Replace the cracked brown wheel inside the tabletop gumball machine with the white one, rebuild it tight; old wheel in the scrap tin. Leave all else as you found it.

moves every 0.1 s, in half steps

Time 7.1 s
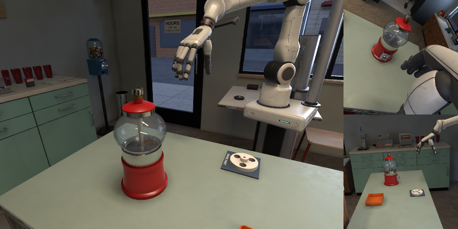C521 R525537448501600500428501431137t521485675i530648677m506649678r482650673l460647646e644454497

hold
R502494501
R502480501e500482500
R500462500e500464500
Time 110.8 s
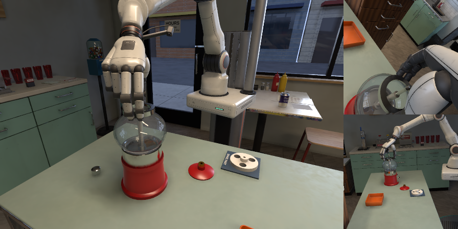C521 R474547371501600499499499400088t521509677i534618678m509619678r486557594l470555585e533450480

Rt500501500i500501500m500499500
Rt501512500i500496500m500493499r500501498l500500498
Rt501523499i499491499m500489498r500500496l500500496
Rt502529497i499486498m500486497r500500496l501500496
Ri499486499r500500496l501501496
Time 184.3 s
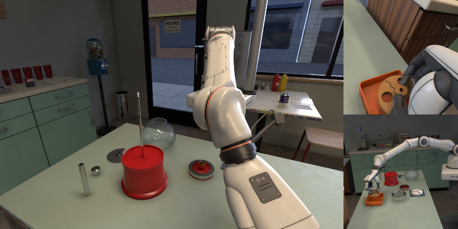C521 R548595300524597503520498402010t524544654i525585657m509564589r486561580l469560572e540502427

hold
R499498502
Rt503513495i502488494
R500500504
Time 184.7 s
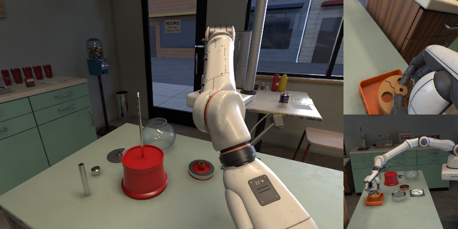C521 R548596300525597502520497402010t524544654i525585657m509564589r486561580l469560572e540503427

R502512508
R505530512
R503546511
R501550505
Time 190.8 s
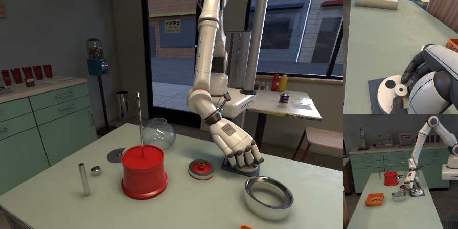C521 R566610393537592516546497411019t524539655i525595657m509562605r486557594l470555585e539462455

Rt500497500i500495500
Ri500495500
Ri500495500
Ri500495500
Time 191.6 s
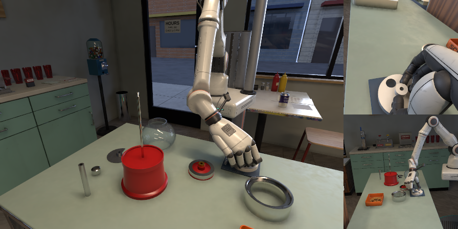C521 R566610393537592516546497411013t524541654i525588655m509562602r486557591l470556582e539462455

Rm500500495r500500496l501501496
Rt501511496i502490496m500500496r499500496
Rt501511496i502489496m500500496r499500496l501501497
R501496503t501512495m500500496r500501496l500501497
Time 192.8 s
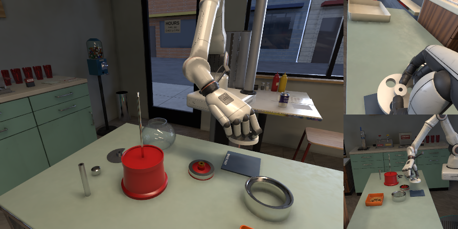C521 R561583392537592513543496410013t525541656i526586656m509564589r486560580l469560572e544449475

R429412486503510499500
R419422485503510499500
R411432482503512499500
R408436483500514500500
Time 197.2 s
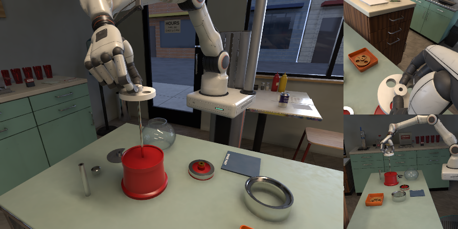C521 R474536370541591502498503400013t524541655i525587657m509564589r486561579l469560572e518460472

R501514503
R501530503
R501548503
R500556500
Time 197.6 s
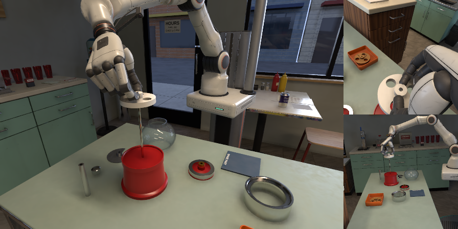C521 R474542371541591502498503400013t524541655i526586657m509564589r486561579l469560572e517460472

R502560501
R502560501500502500500
R500560500
R500558500
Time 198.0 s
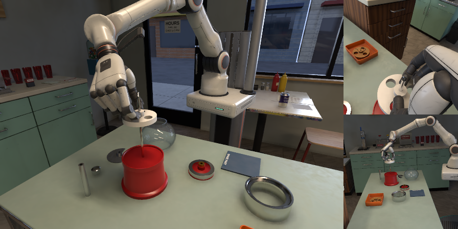C521 R474556371541591502497504400013t524540655i526585657m509564589r486561579l469560572e515463469

R500560500
R501560498
R501560498
R500560496
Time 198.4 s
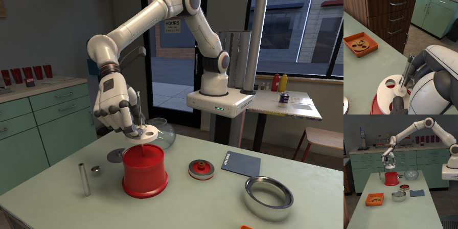C521 R474569371541591503497504400014t524539655i526584656m509564589r486561579l469560572e512467467

R500560496t502517492i501492496
R500558496
R500552493
R500542493i501494497
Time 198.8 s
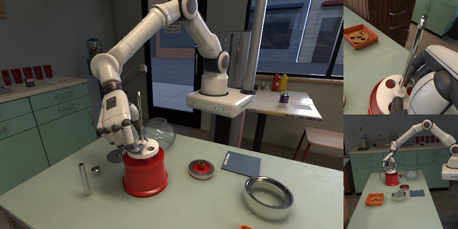C521 R474582372541591503497504400015t525538655i526583656m509564589r486561579l469560572e509471464

R500528493
R500518493
R501508491i501495498
hold
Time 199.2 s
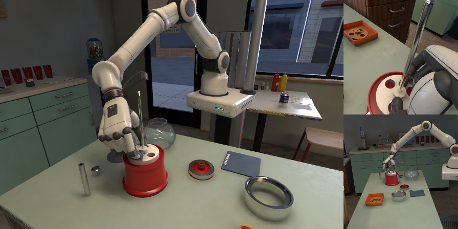C521 R474587372541591502497504400015t525537655i526582656m509564589r486561579l469560572e508473463

Rt501518494i502492495
hold
R501500491t500514496i501494497
Rt500505498i500498499
Rt500500499i499501501
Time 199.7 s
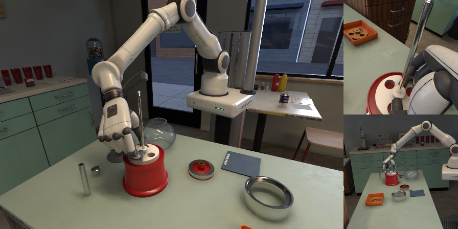C521 R474587371541591502497504400016t525535656i526581655m509564589r486561579l469560572e508473463

Rt500500499i499503501
Rt500499499i500504501
Rt500499499i500505501
Rt499497499i499509501m500499502r500499502l500499502
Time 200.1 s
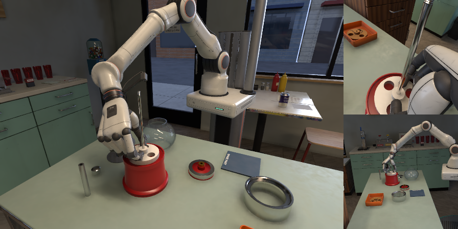C521 R474587371541591502497504400021t525532656i526584655m509564589r486561579l469560572e508474463

Rt497495500i497518501m500499508
Rt497497500i497519501m500497511r500497509l501497507
Rt499500500i497516501m500499510r500498506l502496506
R501498503t501506499i499505502m500500509r500498511l501498510
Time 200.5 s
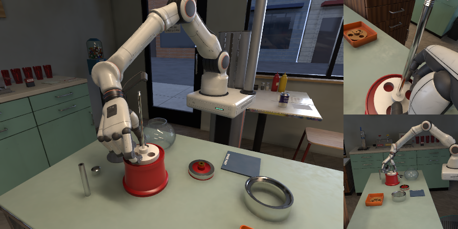C521 R474587370541591502497503400032t523529656i523602655m509561601r486558587l470555579e508473463

R497486505t501505499i500500501m500501505l501499506
R490472508t501508499i501493500m500501500r500500502l500501502
R472472516500506500500t501511498i502489497m500500495r500500496l501501496
R454486526497510501500t501512497i502488496
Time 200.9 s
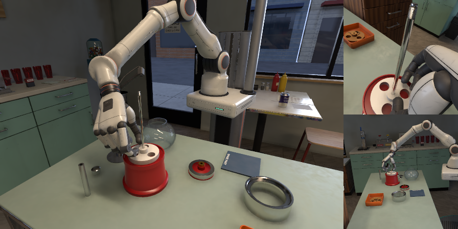C521 R469583373541591500494503400017t524539654i525593654m509562601r486557590l470556581e508472464

R434502538497512501500t501511496i501490497m500500495r500500496l501501496
R423514548497514501500t499494501i498506503m500500503r500500503l500500503
R423520559496518502500i498509504m500499505r500500503l500499502
R433520570496518502500l500500502
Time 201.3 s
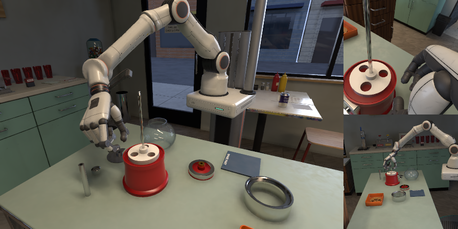C521 R453586383540592493483500402021t523537654i524597656m509561604r486557591l470556582e502474470

R447518582496518502500m500500503r500500503l500500502
R461522591496518502500
R475528594496518502500m500501501
R483538588499514502500
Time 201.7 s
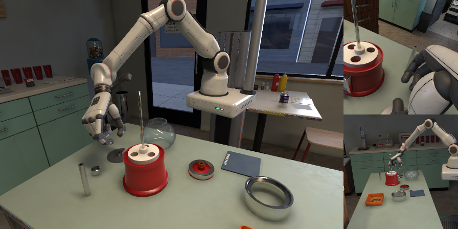C521 R445591399537592486471497404023t523535655i524598656m509562605r486557594l469556584e499471479

R491554567499510502500
R495564544499506502500
R498556522502504501500
R499540509
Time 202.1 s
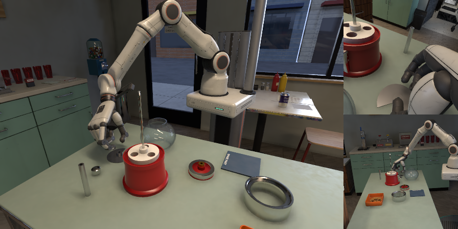C521 R443603410536592482465496406024t523535655i524598656m509562605r486557594l469556584e495474482

R502520504
hold
R502498501
hold
hold
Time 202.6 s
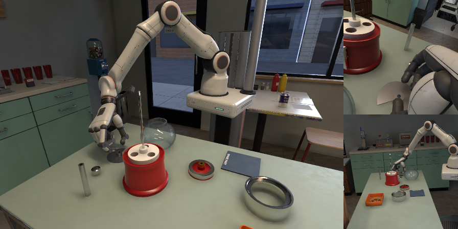C521 R443606410536592483465496406023t523535655i524598656m509562605r486557594l469556584e494475482

hold
R502510501
R500520500
R500526500
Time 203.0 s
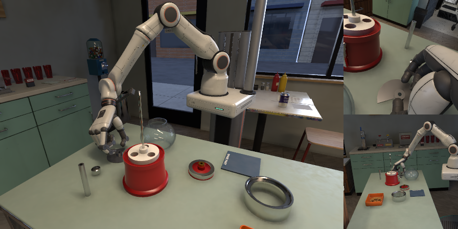C521 R443609410536592483465497406023t523535655i524598656m509562605r486557594l469556584e493477482

R498526499
R500524500
R503518499t501504500i500497500
R502510501t501506500i501495500
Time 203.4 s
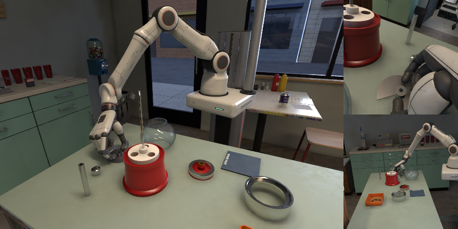C521 R443614410536592483465497406021t524537655i524596656m509562605r486557594l469556584e490480481

R502504501
Ri500495500
Ri500495500
Rt500501500i500495500
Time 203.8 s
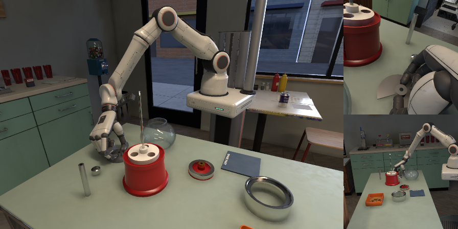C521 R443615410536592483465496406014t524541655i524591656m509562605r486557594l469556584e490481480

Rt500502500i501495500
Rt500503500i501495500
Rt500504500i501495500
Rt500504500i499500500
Rt500503498i500496498m500500499r500501499
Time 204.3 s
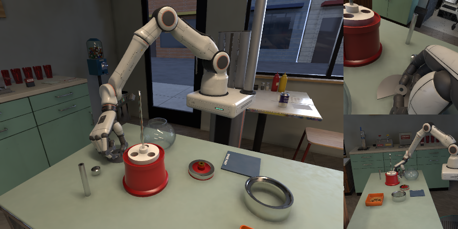C521 R443614410536592483465496406009t524544655i525586657m509562605r486557594l469556584e490481480

Rt501507496i502491495m500500495r500500496l501500496
Rt501511495i502487494r500500496
R502498501m500500495r500500496l501501496
Rt501513496i502488495m500500496r500500496l501501496
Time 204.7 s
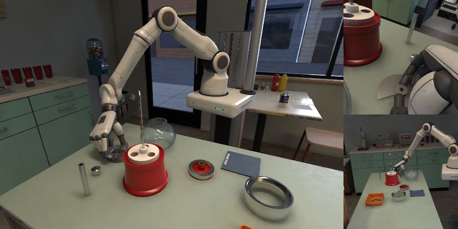C521 R443615410536592483465496406008t524545654i525585656m509562600r486557589l470556580e490481480

R502496501m500500496r500500496
R502486501m500500496r500501496l500501497
R502470501m500500496r500501496l500501497
R502448501t502512495m500500496r499501496l500501497
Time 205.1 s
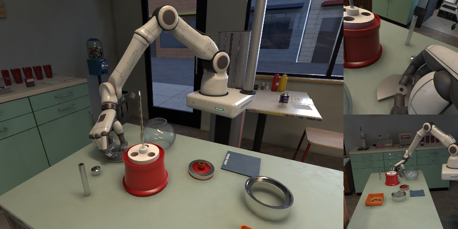C521 R443612410536592483465496406007t524545655i525585657m509562595r487557584l470558576e491479481

R502432501m500500496r499501496l500501497
R502414501
R502400501m500501497r500502498l500501498
R502392501
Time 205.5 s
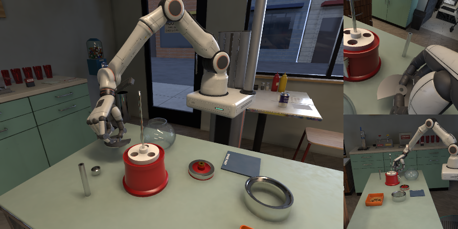C521 R443594410535592483465496407007t524545655i525585657m509562590r486558580l469559573e499469484

R502396501
R500394500m500501500r499502499
R500394500
R502394501
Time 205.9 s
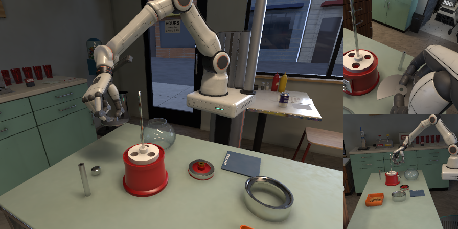C521 R443575410535592483465496407008t524545655i525585657m509564589r486560579l469560572e508460488

R503394499
R510394492499498497500
R517396482499494497500
R528408468501492498500
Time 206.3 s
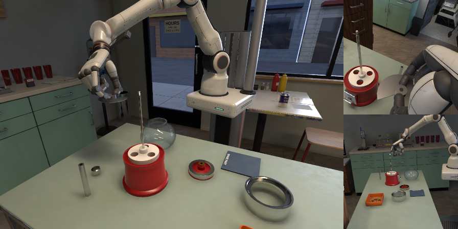C521 R444552408536592483465496406008t524545655i525585657m509564589r485561579l469560572e516454491

R540416452500488500500
R553436441500486500500
R561450432500484500500
R564462426500484500500
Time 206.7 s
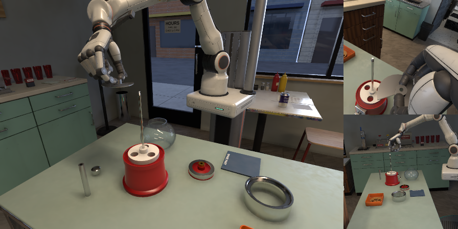C521 R455535395537592487475497403008t524545655i525585657m509564589r485561579l469560572e521452488

R565470425499484497500
R564474426498484499500
R561480432498484499500
R552488443498488499500
